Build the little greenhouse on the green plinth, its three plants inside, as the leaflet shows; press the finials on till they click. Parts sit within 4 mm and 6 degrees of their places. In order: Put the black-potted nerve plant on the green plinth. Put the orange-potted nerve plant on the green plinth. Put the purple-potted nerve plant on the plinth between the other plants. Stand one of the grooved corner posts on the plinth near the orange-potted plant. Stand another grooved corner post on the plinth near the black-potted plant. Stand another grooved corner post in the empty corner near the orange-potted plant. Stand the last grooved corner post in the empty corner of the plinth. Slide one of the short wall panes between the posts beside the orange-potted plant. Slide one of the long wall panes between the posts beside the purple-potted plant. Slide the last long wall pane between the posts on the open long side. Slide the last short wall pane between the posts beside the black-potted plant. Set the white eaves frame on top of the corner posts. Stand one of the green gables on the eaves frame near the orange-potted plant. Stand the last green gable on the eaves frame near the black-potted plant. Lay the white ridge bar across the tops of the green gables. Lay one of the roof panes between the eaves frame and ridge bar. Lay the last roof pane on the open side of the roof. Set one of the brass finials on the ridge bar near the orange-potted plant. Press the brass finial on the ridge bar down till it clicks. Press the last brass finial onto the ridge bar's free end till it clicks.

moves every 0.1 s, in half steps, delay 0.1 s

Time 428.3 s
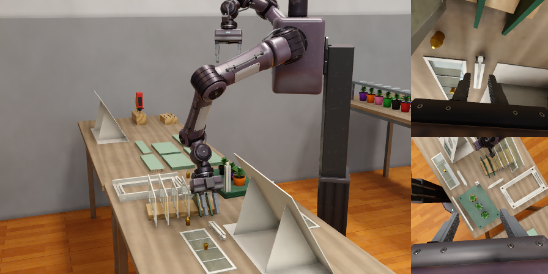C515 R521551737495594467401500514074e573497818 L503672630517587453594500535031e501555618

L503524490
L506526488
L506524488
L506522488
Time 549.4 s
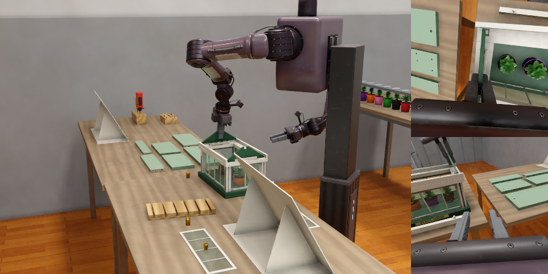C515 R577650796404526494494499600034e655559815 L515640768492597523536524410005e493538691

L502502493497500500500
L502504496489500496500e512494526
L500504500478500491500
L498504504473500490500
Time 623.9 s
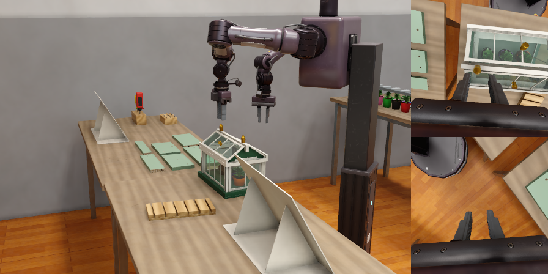C515 R571634820500600500405500531026e626527852 L516615762500600501537501407032e514519692

L506420431499500498540e515440437
L506426434500500500540e520448436
L505436436500500500539e523454441
L506450444e518472447
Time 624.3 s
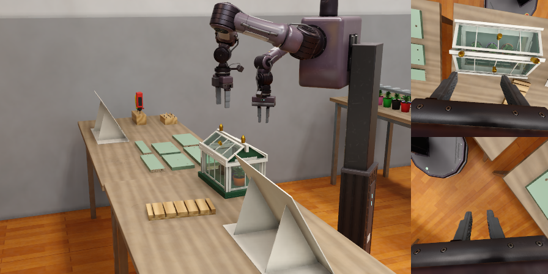C515 R571634820500600500405500531026e626527852 L517597748501600501537501407085e517505677

R502498499500500500540 L506466451e514488455
R502500499500500500540 L503482460e512492469
R502500499500500500540 L503494470e509494481
R503500500500500500540 L504498485
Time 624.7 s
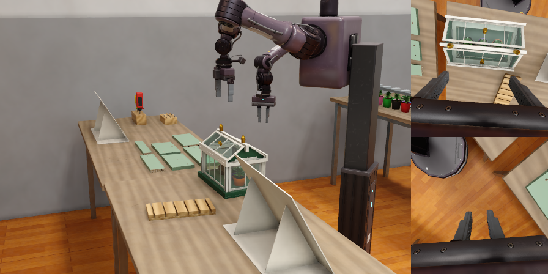C515 R571634820500600500405500531026e626527852 L518589737501600501537501407109e521500665

R503500500500500500540
R503498500500500500540
R502498499500500500540
R502498499500500500540
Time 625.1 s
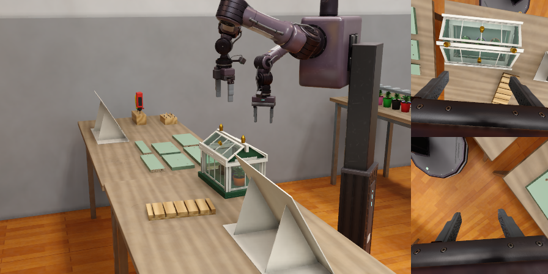C515 R571634820500600500405500531066e626527852 L518589735501600501537500407109e522500663

R502498499500500500536
hold
hold
hold
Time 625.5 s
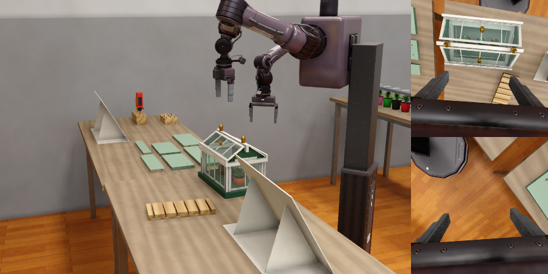C515 R571634820500600500405500531110e626527852 L518589735501600501537500407109e522500663

hold
hold
R502500496
hold
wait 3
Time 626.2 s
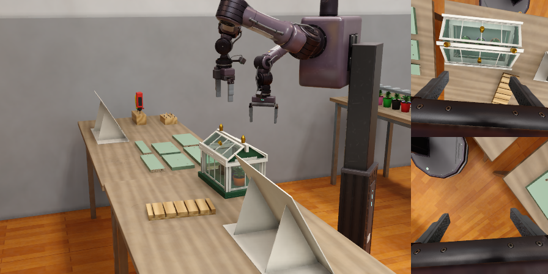C515 R571634820500600500405500531110e625527852 L518589735501600501537500407109e522500663

hold
hold
hold
hold
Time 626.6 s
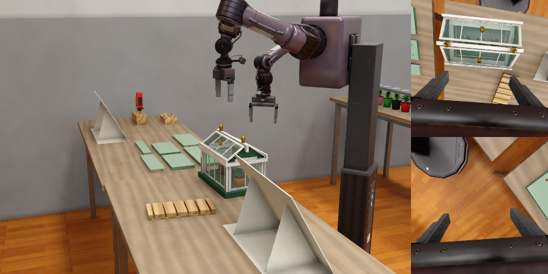C515 R571634820500600500405500531110e625527852 L518589735501600501537500407109e522500663

hold
hold
hold
hold
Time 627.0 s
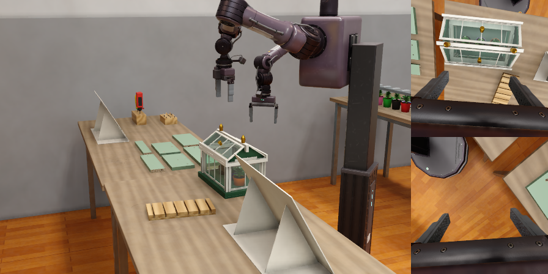C515 R571634820500600500405500531110e625527852 L518589735501600501537500407109e522500663

done
